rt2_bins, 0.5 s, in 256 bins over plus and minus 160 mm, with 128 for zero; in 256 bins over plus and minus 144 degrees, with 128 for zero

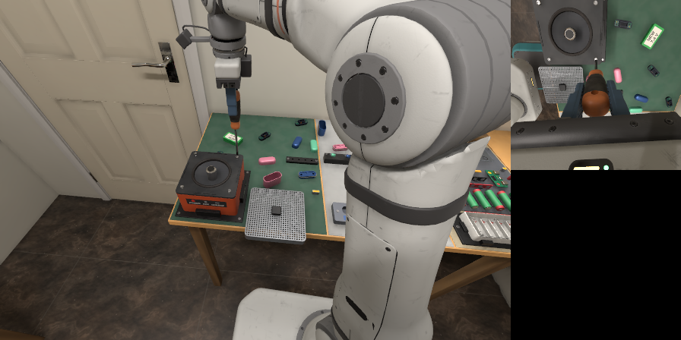R 474 281 273, 0 0 -100, 99 12 0, 31. Base. Head 8 48. Camera 2 161 579, 66 9 -74, 14 -99 0

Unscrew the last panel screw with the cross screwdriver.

0 127 128 123 128 128 90 205 128 128 128 128 128
